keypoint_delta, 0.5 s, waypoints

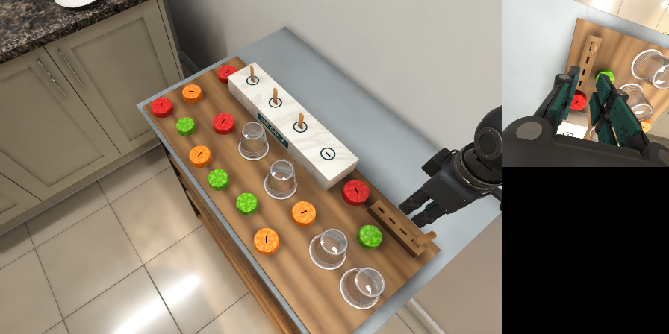R 287 538 218, -4 100 5, -80 0 -60, 26. Camera 1566, -3 87 49, 100 3 0

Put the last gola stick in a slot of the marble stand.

R522506474499501498499501498
